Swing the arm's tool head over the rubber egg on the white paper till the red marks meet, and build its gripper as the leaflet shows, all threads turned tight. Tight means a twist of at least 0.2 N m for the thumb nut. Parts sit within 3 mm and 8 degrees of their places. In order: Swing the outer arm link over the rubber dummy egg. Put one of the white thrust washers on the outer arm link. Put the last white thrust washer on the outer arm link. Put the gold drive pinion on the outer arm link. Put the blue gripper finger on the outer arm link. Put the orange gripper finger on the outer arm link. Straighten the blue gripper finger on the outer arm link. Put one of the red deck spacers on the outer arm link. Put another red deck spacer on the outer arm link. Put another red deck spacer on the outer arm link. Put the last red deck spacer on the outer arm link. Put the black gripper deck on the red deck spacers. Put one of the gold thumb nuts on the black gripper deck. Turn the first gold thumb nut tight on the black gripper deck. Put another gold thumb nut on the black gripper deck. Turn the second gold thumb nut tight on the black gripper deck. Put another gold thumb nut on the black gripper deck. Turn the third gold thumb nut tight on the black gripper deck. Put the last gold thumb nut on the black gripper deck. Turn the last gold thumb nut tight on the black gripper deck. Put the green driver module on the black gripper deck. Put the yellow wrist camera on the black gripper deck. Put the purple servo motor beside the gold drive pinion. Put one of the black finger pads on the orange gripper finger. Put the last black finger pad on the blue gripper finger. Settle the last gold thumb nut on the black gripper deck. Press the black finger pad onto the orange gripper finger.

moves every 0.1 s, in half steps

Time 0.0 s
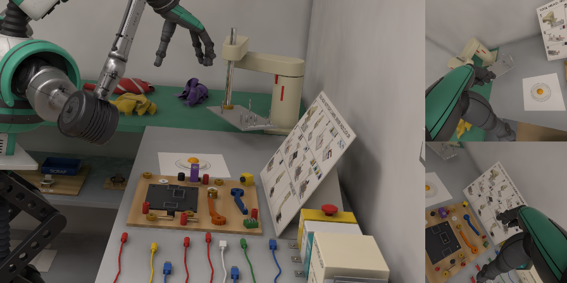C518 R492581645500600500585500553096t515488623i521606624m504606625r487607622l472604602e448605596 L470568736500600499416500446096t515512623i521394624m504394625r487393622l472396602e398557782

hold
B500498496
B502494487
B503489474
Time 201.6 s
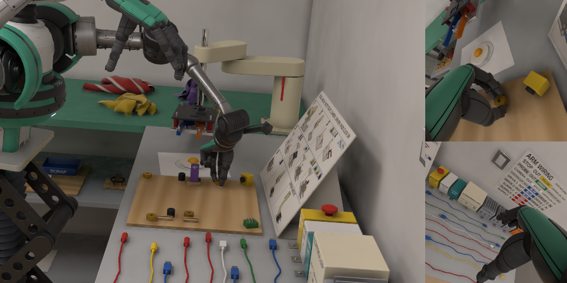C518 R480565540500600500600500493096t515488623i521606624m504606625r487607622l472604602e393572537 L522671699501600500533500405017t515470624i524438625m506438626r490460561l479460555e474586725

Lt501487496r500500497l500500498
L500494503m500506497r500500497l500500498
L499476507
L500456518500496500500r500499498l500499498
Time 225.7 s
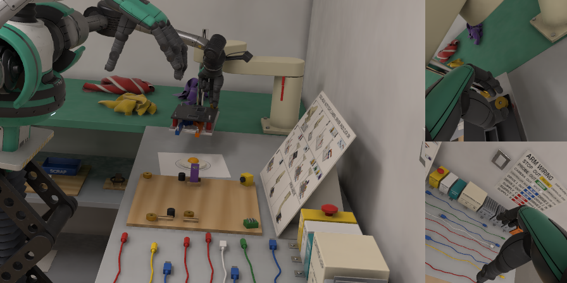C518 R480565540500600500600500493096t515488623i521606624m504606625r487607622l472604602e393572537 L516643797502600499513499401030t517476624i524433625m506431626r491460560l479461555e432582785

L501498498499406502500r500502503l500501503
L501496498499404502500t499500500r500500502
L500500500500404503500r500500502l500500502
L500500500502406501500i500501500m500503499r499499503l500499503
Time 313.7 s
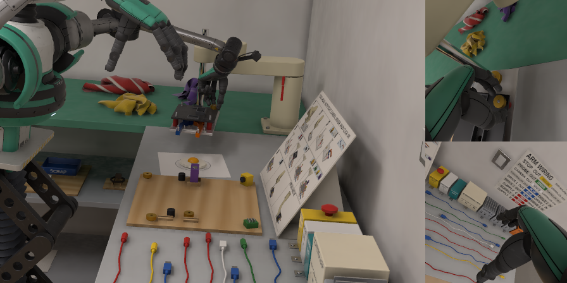C518 R480565540500600500600500493096t515488623i521606624m504606625r487607622l472604602e393572537 L516644796502600500549499413033t515477624i524430625m506429625r490460566l479461559e444582779

Lt500489500i500512500m500512500
L499500502i500512500m500512500
Lt500491500i500506500m500505500
Lt501494498i499502499m500503498
Lt502482494i498507497m500508496r500500498l500500498
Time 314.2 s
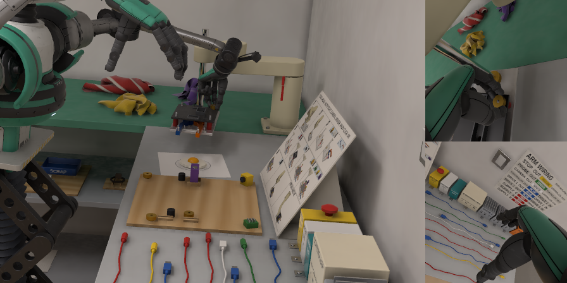C518 R480565540500600500600500493096t515488623i521606624m504606625r487607622l472604602e393572537 L516644796501600499548499412018t515471625i524439626m506437626r490460566l479461559e444582779

Lt503472489i498513495m499514493r500500497l501500497
Lt503471488i498514495m499514493
L499498502500508500500t501480493i499509497m499510495r500500497l501499497
L498498499500518500500t500480492m500511495r500500497
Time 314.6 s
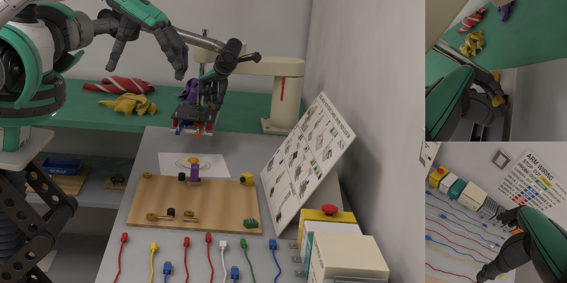C518 R481565540500600500600500493096t515488623i521606624m504606625r487607622l472604602e393572537 L516645796501600499546499411014t518469624i524441625m506438625r490460563l479461556e444582779

L497498500501526498500t499477491i498510496m500512494l500500498
L497498500501528498500t499474489i498511495m500514493r500500497l500500498
L499498502500526500500t498473489i498512495m500515493l500500498
L499498502500522500500t496473489m500514494r500499497l500499498
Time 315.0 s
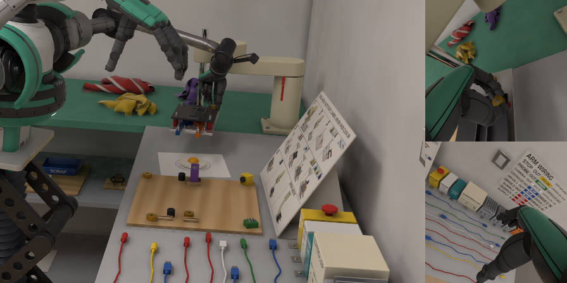C518 R480565540500600500600500493096t515488623i521606624m504606625r487607622l472604602e393572537 L516645796501600500529499404013t520468624i524442624m506439625r490460559l479460553e439582782

L499498502500518500500i497511496l500499498
L500498500500518500500
L500498500500518500500t494473488i497510496r500499498l500499499
L497498500500518500500
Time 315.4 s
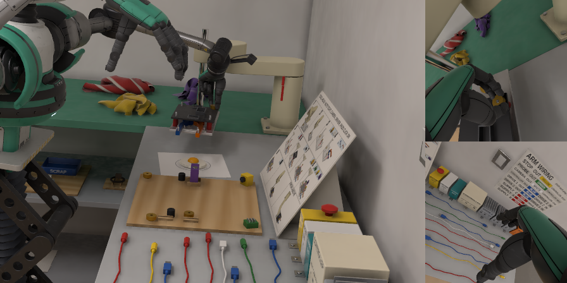C518 R480565540500600500600500493096t515488623i521606624m504606625r487607622l472604602e393572537 L516645796501600500517500401013t521468624i523441625m506439625r490459557l478459551e436583783

L497498500500514500500t492474489r499499499
L499498502500510500500
L499498502500508500500
L497498500501506498500t490474489r500499499
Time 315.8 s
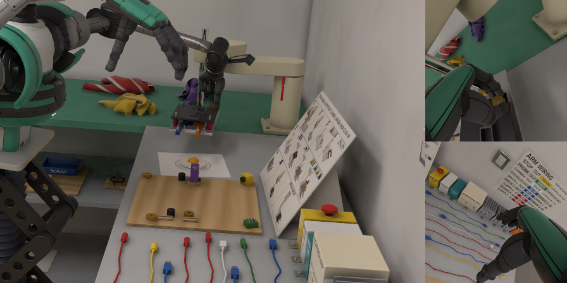C518 R480565540500600500600500493096t515488623i521606624m504606625r487607622l472604602e393572537 L516645796501600500509500400013t521468624i523441625m506439625r490458556l478459551e434583785

L497498500501506498500
L499498502500506500500
L499498502500506500500t489474488
L497498500500506500500
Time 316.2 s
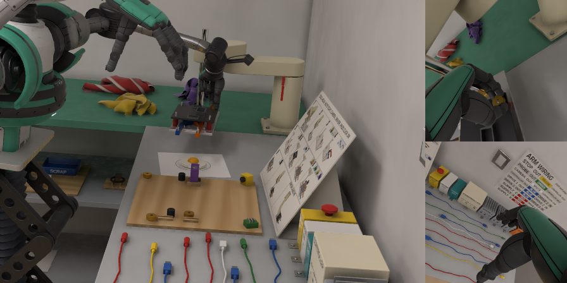C518 R480565540500600500600500493096t515488623i521606624m504606625r487607622l472604602e393572537 L516645796501600500506500400013t520468624i523441625m506439625r490457556l478459551e433583785

L497498500500508500500
L497498500500508500500t488474488m500514493
L497498500498506499500
L497498500500506500500
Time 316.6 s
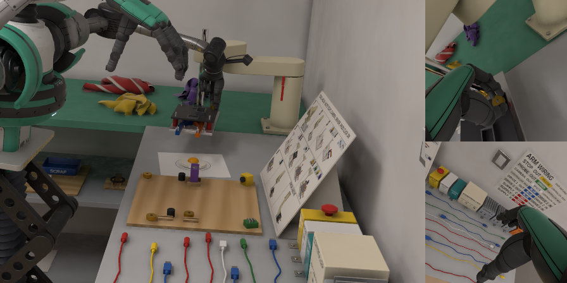C518 R481565540500600500600500493096t515488623i521606624m504606625r487607622l472604602e393572537 L516645796502600500501500400013t519468624i523441625m506438625r490457556l478459551e432583786

L497498500500510500500
L497498500500514500500t488474488i499510496
L497498500500514500500
L497498500500510500500
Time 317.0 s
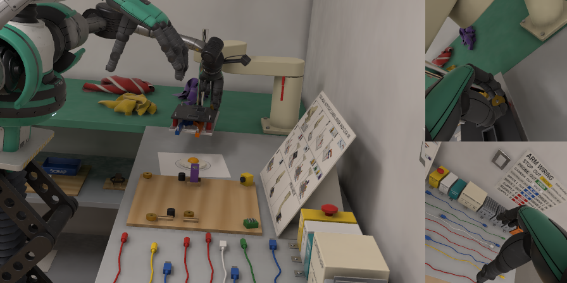C518 R480565540500600500600500493096t515488623i521606624m504606625r487607622l472604602e393572537 L516645796501600500494500400013t519468623i524441624m506438625r490457556l478459551e430584786

L496498502500508500500
L497498500500508500500t488474488i498508497m500515493
L497498500500508500500
L497498500500508500500
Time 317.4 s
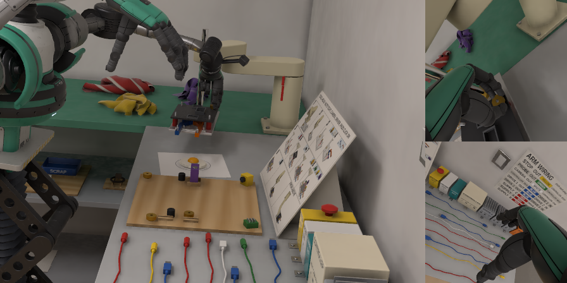C518 R480565540500600500600500493096t515488623i521606624m504606625r487607622l472604602e393572537 L516645796501600500489500401013t519468623i524441624m506438625r490457556l478459551e429584787

L499498502500508500500
L499498502498506499500
L499498502498506499500
L502498501500506500500t499475490i497510496
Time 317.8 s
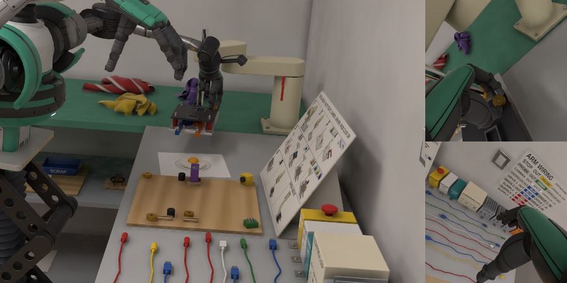C518 R480565540500600500600500493096t515488623i521606624m504606625r487607622l472604602e393572537 L516645796501600500485500401014t508468623i525440625m506438625r490457556l478459551e428584788

L502498501500508500500
L500498500500508500500t501475490i497511496
hold
Lt510481494i497512496
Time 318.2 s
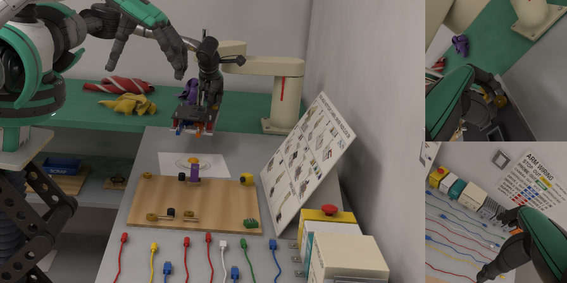C518 R480565540500600500600500493096t515488623i521606624m504606625r487607622l472604602e393572537 L516645796501600500481500402007t501462620i524440624m507440624r490457556l478459551e427584788

Lt512485496i497511496m499511494
Lt514482494i497513495m499512493
Lt513485496i497511496m499510495
Lt506493499i499505499m500505498
Lt499500500i499500500m501500500
Lt499501500i500499500m500499500
Lt500501500i500498500m500498500
Lt501502500i500498500
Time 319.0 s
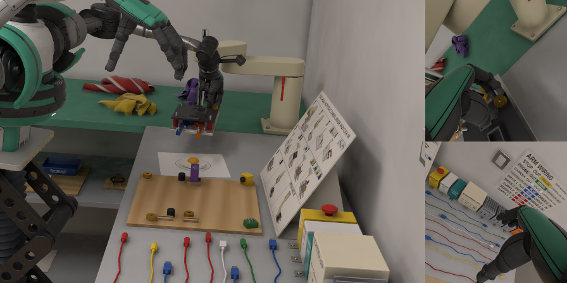C518 R480565540500600500600500493096t515488623i521606624m504606625r487607622l472604602e393572537 L516645796501600500481500402012t501465621i525438625m506438625r490457556l478459551e427584788

Lt501503500i500497500m500497500
Lt507511502i500492500m500491500r500502503l501502502
Lt509510503i499492500m500490500r500502506l501502506
Lt510508503i499495500m500494500r500501505l500501504
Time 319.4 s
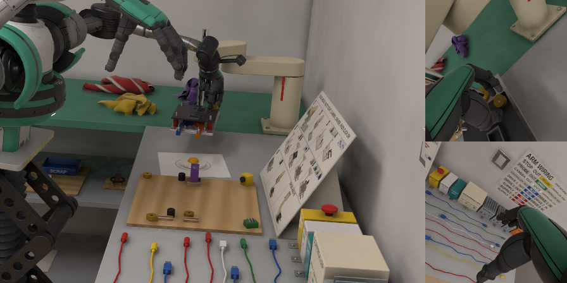C518 R480565540500600500600500493096t515488623i521606624m504606625r487607622l472604602e393572537 L516645796501600500481500402030t508475623i524430625m506429625r490459560l479461555e427584788

Lt507503501r500500503l500501503
Lt505501501m500501500r500500502l500500502
Lr500500502
Lr500500502
Lr500500502l500500502
Lr500500502
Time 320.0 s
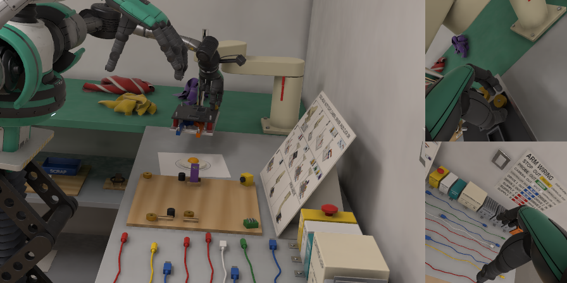C518 R480565540500600500600500493096t515488623i521606624m504606625r487607622l472604602e393572537 L516645796501600500481500402032t515476625i524429625m506429625r490459564l478461558e427584788

L502498501r500500502
L504494501l501500501
L504494498500480500500r500501501
L503496500500450500500
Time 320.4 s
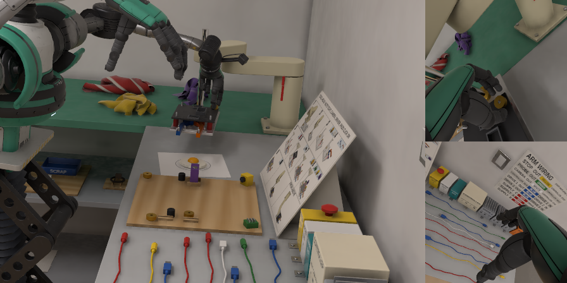C518 R480564540500600500600500493096t515488623i521606624m504606625r487607622l472604602e393572537 L516644796501600500491500400032t515476625i524429625m506429625r490460566l479461559e429584787

L503498500500420500500e567484465
L503500500500400500500
L503498500500392500500
L500500500499390502500
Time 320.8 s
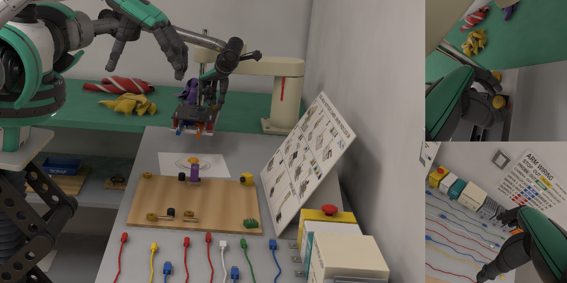C518 R480565540500600500600500493096t515488623i521606624m504606625r487607622l472604602e393572537 L517644796502600500560499420032t515476625i524429625m506429625r490460566l479461559e445582778

L497500500499398502500
L498500499500410500500
L500498500500438500500
hold
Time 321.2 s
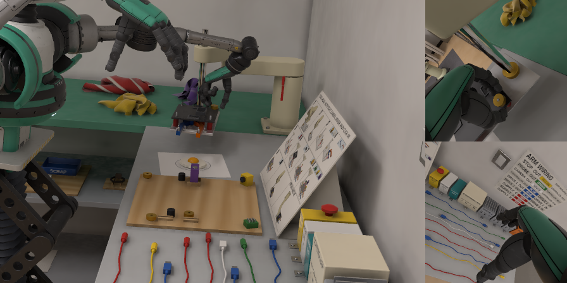C518 R480565540500600500600500493096t515488623i521606624m504606625r487607622l472604602e393572537 L517644796501600500593499464032t515476625i524429625m506429625r490460566l479461559e458586765

L499500502500494500500
hold
hold
L499498502
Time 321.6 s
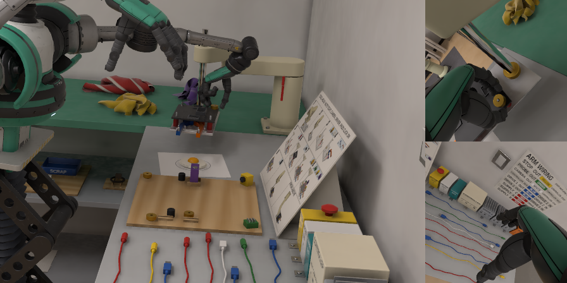C518 R480565540500600500600500493096t515488623i521606624m504606625r487607622l472604602e393572537 L516644796501600500593499464032t515476625i524429625m506429625r490460566l479461559e459587764

L497498503t500499500
Lt500493500i500506500m500505500
Lt500488500i500511500m500511500
Li500512500m500511500
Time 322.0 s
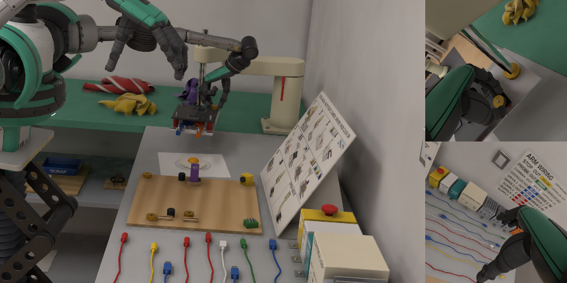C518 R480565540500600500600500493096t515488623i521606624m504606625r487607622l472604602e393572537 L516644796501600500593498464019t515470625i524437626m507436625r490460566l479461559e459587765

Lt500498500i500505500m500505500
Lt501497499m500501499
Lt502485495i499504498m499506497r500499498l500500499
Lt503474491i498509496m499511495r500500497l500500497
Lt503470488i498512495m499514494
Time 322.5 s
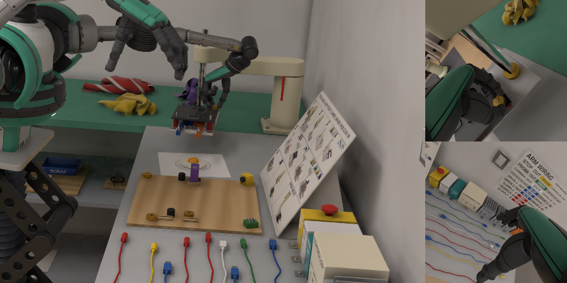C518 R480565540500600500600500493096t515488623i521606624m504606625r487607622l472604602e393572537 L516644796502600500593498464014t515468624i524440625m506436625r490460564l479461558e459587765

L499500502500508500500t502478492i498509497m500511495r500500497
L499500502500518500500t502476490i498510496m500513494r500500497l501499498
L497506500500526500500t502482493i498507498m500511496l501499498
L499506502500530500500t501480492m499511496r500500497l501499498
